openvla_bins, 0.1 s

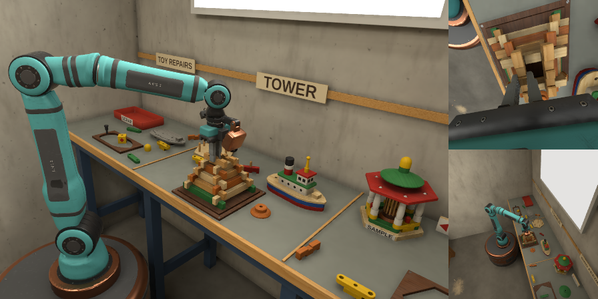R -32 27 1152, -4 92 40, 69 -26 67, 15. Base. Camera 636, 4 -92 -40

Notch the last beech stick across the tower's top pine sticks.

128 129 129 128 128 128 60 128 128 128
